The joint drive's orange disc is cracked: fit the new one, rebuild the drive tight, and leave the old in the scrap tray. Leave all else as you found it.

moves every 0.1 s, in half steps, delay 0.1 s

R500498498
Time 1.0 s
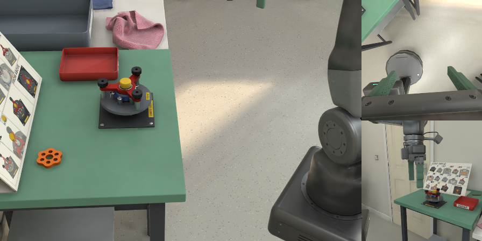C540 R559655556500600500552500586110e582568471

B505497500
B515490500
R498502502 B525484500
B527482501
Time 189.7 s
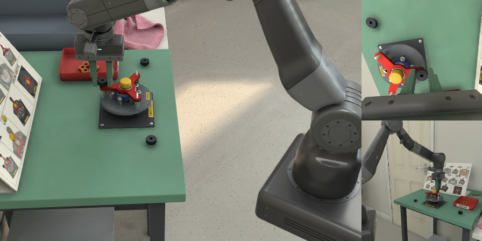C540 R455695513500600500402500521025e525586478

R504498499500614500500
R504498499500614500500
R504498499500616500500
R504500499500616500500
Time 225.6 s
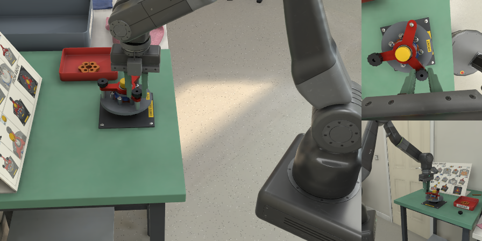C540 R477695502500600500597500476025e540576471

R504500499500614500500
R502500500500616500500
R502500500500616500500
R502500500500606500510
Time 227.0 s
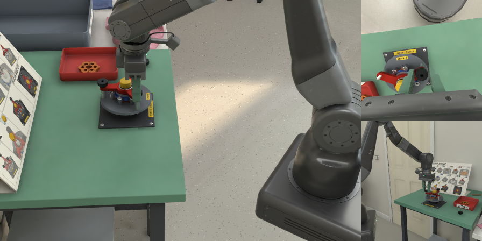C540 R477695502500600500509500400031e540576472

R502498500500386500500
R502498500500384500500
R502498500500384500500
R502498500500386500500
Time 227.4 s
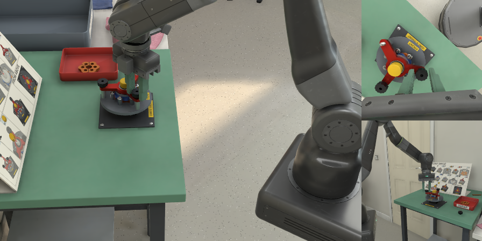C540 R477695502500600500582500443031e540576472

R502498500500386500500
R502500500500384500500
R502500500500384500500
R502500500500386500500
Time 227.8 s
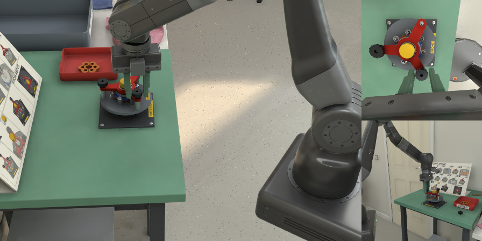C540 R477695502500600500596500528031e540576472

R502498500500386500500
R502498500500384500500
R502498500500384500500
R502498500500386500500
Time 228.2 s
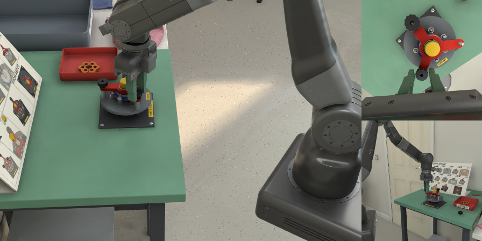C540 R477695502500600500539500592031e540576472

R502498500500386500500
R502500500500384500500
R504500499500384500500
R502498500500386502500
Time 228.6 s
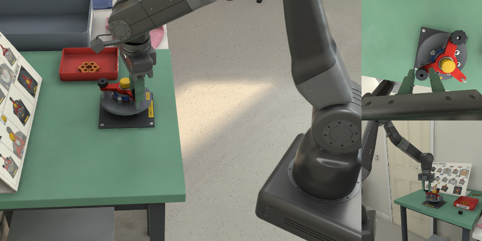C540 R477695502500600500444500583031e540576472

R502498500500386502500
R502498500500384500500
R502498500502384500500
R502500500500386500500
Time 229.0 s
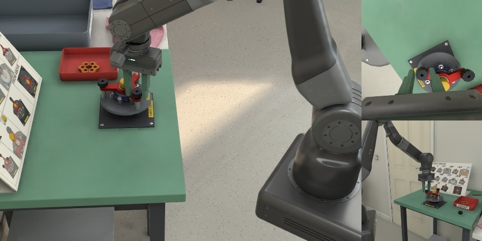C540 R477695502500600500400500509031e540576471

R502500500500386500500
R502498500500386502489
R502498500500384500500
R502498500500400500500
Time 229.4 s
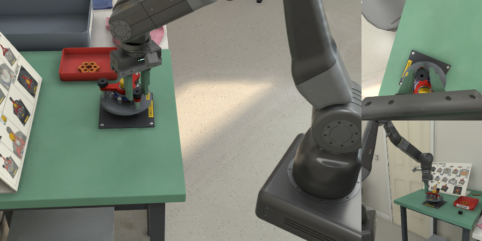C540 R477695502500600500430500429025e540576472

R502500500500484500500
R502500500500572500500
R502500500500608500495
R502500500500614500500
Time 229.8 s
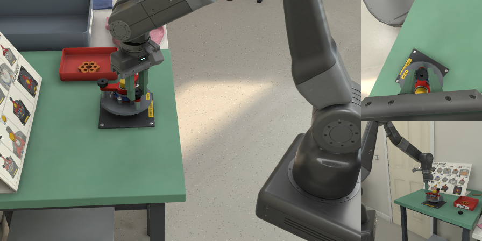C540 R477695502500600500418500443025e540576472

R502500500500614500500
R502500500500616500500
R504500499500616500500
R504500499500616500500
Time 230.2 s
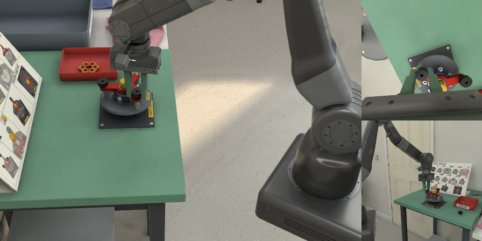C540 R477695502500600500404500527025e540576472

R504500499500616500500
R504500499500614500500
R504500499500614500500
R504500499500616500500
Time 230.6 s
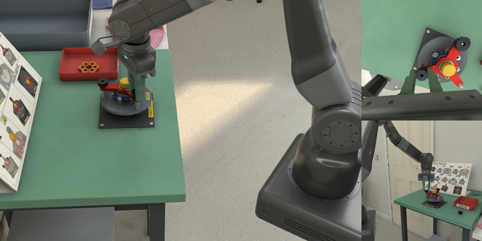C540 R477695502500600500471500596025e540576472

R504500499500616500500
R504500499500614500500
R504500499500614500500
R504500499500616500500
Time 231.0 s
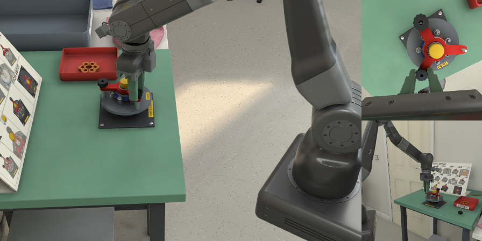C540 R477695502500600500546500589025e540576472

R504500499500616500500
R504500499500614500500
R504500499500614500500
R504500497500616500500
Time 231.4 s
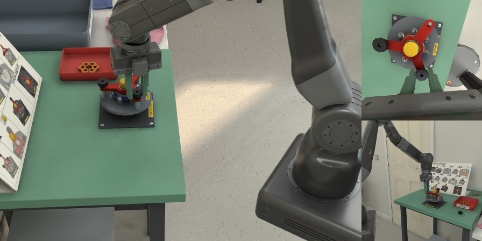C540 R477695502500600500600500510025e540576472

R504500497500616500500
R504500497500616500500
R504500499500614500500
R502500500500614500510
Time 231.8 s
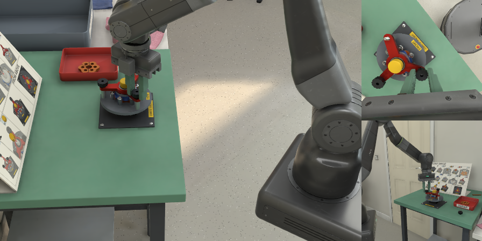C540 R477695502500600500578500437025e540576471

R502500500500616500506
R502500500500600502500
R502498500500516502500
R502498500500430500500
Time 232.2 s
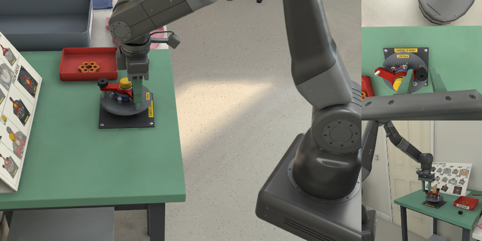C540 R477695502500600500522500402031e540576471

R502498500500392500500
R502498500500384500500
R502498500500384500500
R502498500500384500500
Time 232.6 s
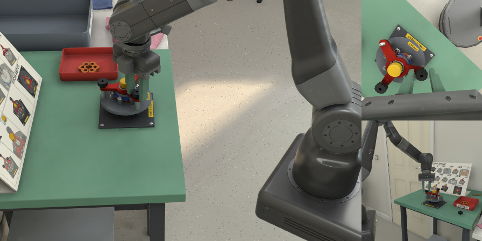C540 R477695502500600500582500443031e540576472

R502500500500386500500
R502500500500386500500
R502498500500384500500
R502498500500384500500
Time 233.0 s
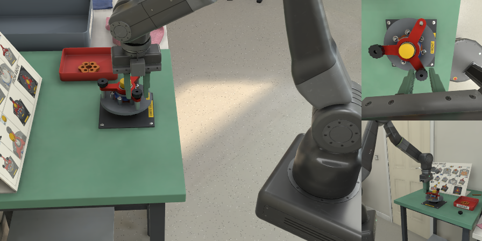C540 R477696502500600500596500528031e540576472

R502498500500386500500
R502498500500386500500
R502498500500386500500
R502500500500384500500
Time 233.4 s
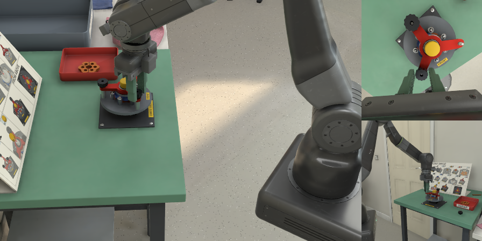C540 R477695502500600500540500592031e540576472

R502500500500384500500
R502498500500386500500
R502498500500386500500
R502498500500384502500
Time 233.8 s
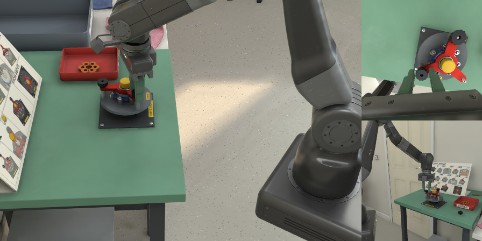C540 R477695502500600500454501589031e540576472

R502500500500384502500
R504500499502386500500
R502498500502386500500
R502498500500384500500
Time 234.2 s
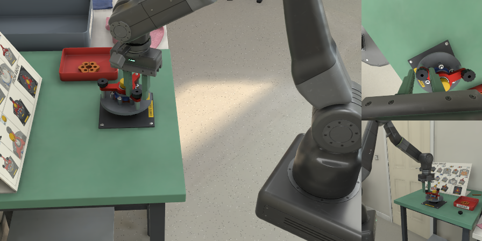C540 R477696502500600500402500520031e540576472

R502498500500384500500
R502498500500386500500
R502498500500386500500
R502500500500394500489
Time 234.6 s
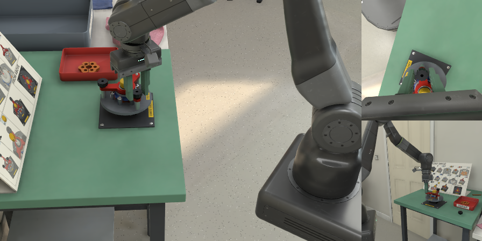C540 R477695502500600500422500437031e540576471

R502500500500434500500
R502498500
R502498500500496502500
hold
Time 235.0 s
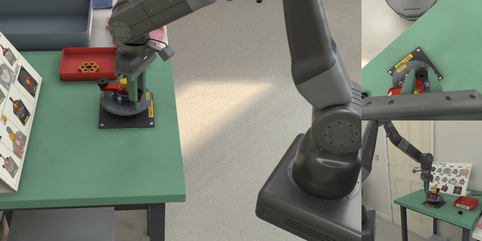C540 R477696502500600500454500411025e540576471

hold
R502498500498502500495
hold
R502498500500500500500
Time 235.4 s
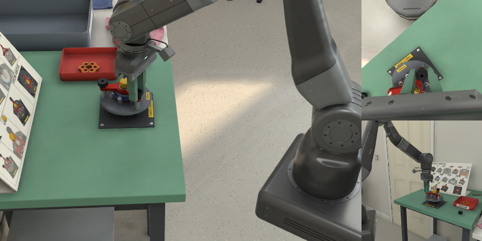C540 R477695502500600500453500411025e540576472

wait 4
R502496500
hold
hold
R502496500500550500500
R502496500500598500500
R502496500500612500500
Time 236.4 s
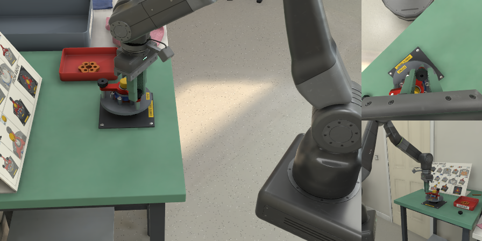C540 R477696502500600500432500427025e540576472

R502496500500614500500
R502496500500616500500
R504496499500616500500
R504496499500616500500
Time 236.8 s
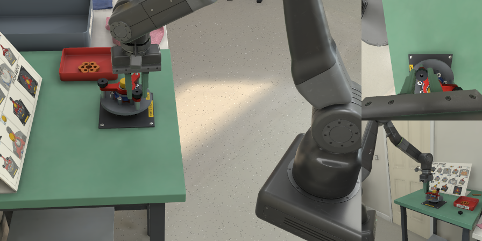C540 R477696502500600500400500506025e540576471

R504496499500616500500
R504496499500614500500
R504496499500614500500
R504496499500616500500
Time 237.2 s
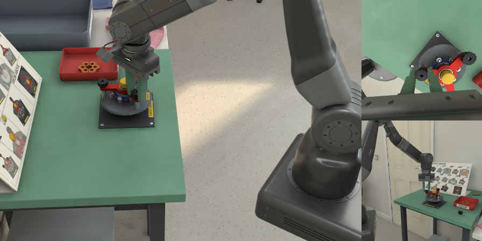C540 R477696502500600500433500574025e540576471

R504496499500616500500
R504496499500614500500
R504496499500614500500
R504496499500616500500
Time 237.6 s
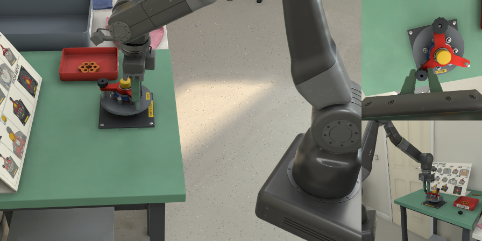C540 R477696502500600500514500599025e540576471

R504496499500616500500
R504496497500616500500
R504496497500614500500
R504496497500614500500
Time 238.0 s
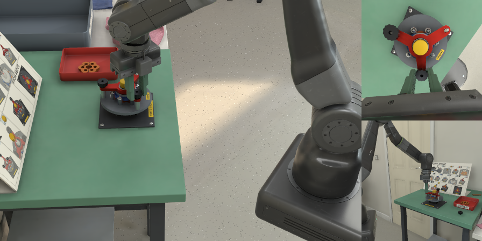C540 R477696502500600500591500541025e540576472

R504496497500616502500
R504496497500616502500
R504496497498616500500
R504498497498614500500
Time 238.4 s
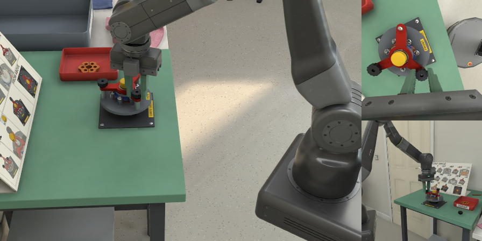C540 R477696502500600501594500466025e540576471

R504498497500614500510
R502498498500616500506
R502498498500600500500
R502498498500518500500
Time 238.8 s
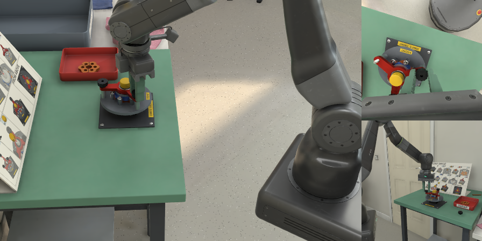C540 R477696502500600500533500406025e540576471

R502498498500430500500
R502498500500390500500
R502498502500384500500
R502498500500386500500
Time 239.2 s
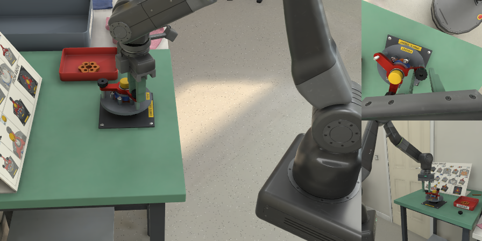C540 R477696502500600500568500426031e540576471

R504498499500386500500
R504500499500384500500
R502500500500384500500
R502498500500386500500
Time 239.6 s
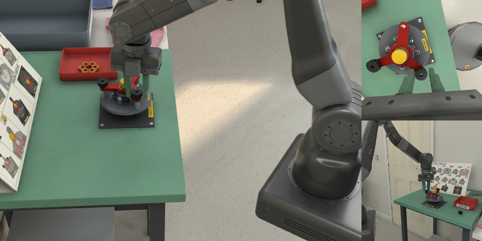C540 R477696502500600500600500495031e540576471

R502498500500386500500
R502498500500384500500
R502498500500384500500
R502498500500386500500
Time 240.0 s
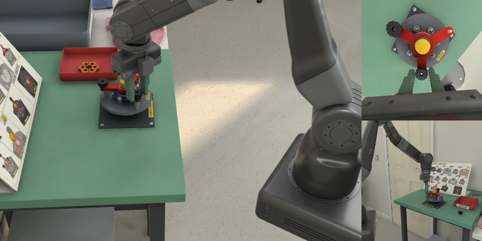C540 R477696502500600500567500574031e540576471

R502498500500386500500
R502500500500384500500
R502500500500384500500
R502498500502386500500
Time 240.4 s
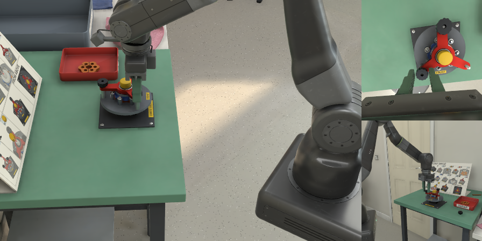C540 R477696502500600500485500599031e540576472

R502498500502386500500
R502498500500384500500
R502498500500384500500
R502498500500386500500
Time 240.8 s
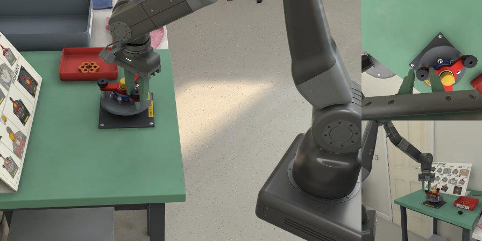C540 R477695502500600500414500551031e540576471

R502500500500386500500
R502500500500384500500
R502498500500384500485
R502498500500386500500
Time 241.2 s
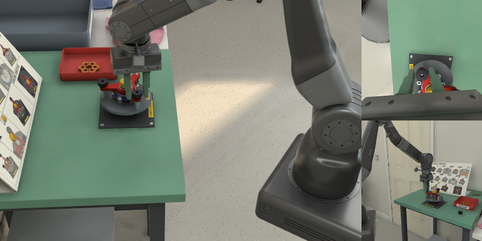C540 R477696502500600500411500455031e540576471

R502498500500402502500
R502498500500484502500
R502498500500570500500
R502498500498608500500
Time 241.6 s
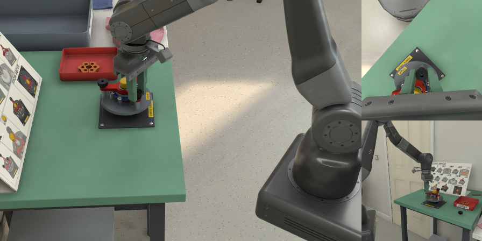C540 R477696502500600500432500427025e540576471

R502498500500616500500
R502498500500616500500
R502498500500616500500
R504498499500616500500
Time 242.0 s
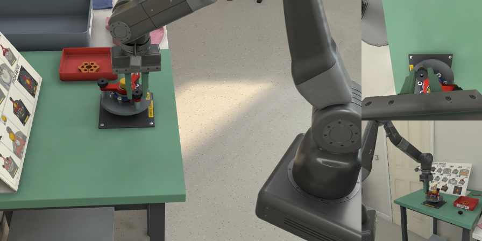C540 R477696502500600500400500506025e540576471

R504498499500616500500
R504498499500616500500
R504498499500616500500
R504498499500616500500
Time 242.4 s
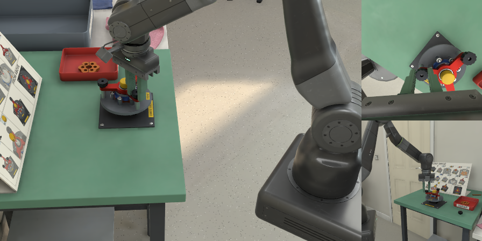C540 R477696502500600500442500581025e540576471

R504498499500616500500
R506498499500616500500
R506498499500616500500
R506498499500616500500
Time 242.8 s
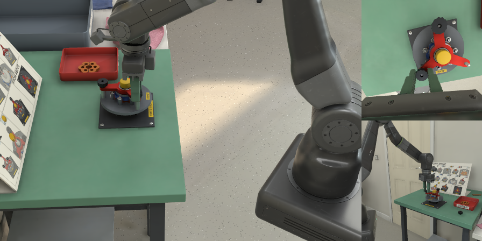C540 R476696502500600500527500596025e540576472

R506498497500616500500
R506498497500616500500
R504498497500616500500
R504498497500616500500
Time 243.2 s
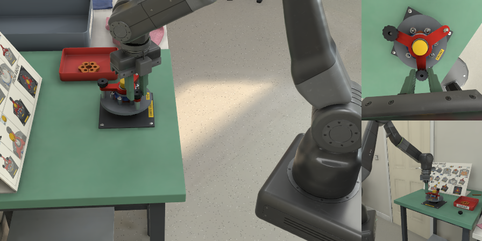C540 R477696503500600500587500550025e540576472

R502500500500616500500
R502500502500618500500
R504500501500618500500
R504500499500618502500
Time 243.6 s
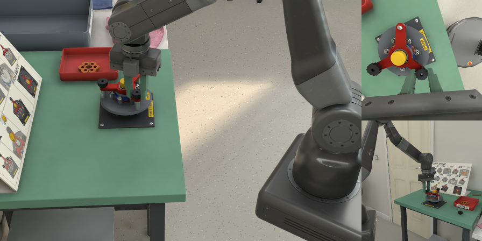C540 R477696502500600500594500465025e540577471

R504498499500610502500
R504498499500570500500
hold
R502498498
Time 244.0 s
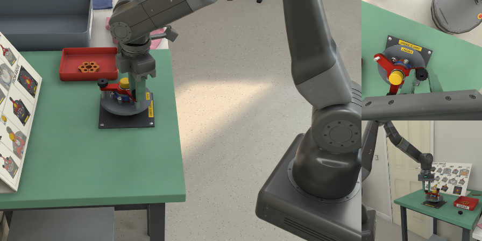C540 R477696502500600500546500411025e540576472

hold
R502498498500504500500
R502498498500524500500
R502498498500542500500
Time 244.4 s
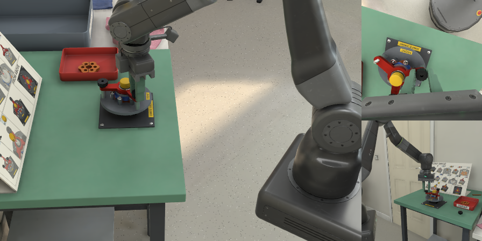C540 R477696502500600500541500409025e540576472

R504498499500530500500
hold
hold
R504498497498502500510
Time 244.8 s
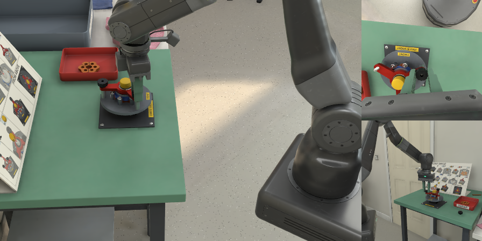C540 R477696502500600500526500403024e540576471

hold
R504498499500502500500
hold
hold
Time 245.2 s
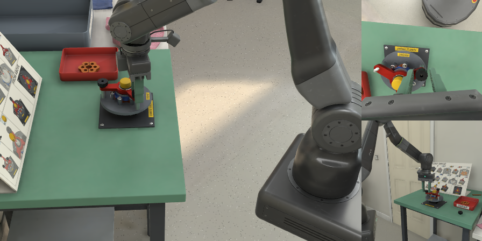C540 R477696502500600500525500403034e540576471

hold
R500484500
R501468504500494500500
R504460526500460500500
R504462554500424500500
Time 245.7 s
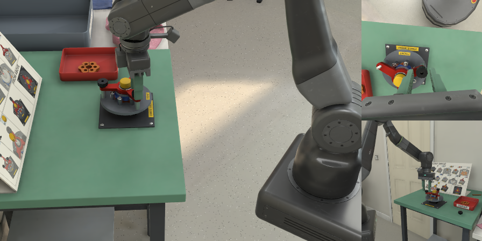C540 R477691503500600500531500405034e543575472

R502476579500406500500
R502492595500398500500
R503500601500394500500
R503500601500392500500
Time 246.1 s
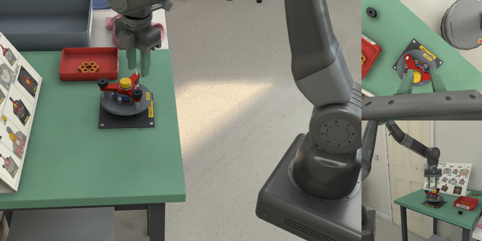C540 R477687522500600500586500450034e541577480

R503498601500392500500
R503500601500392500500
R503504601502394502500
R504512596502394502500
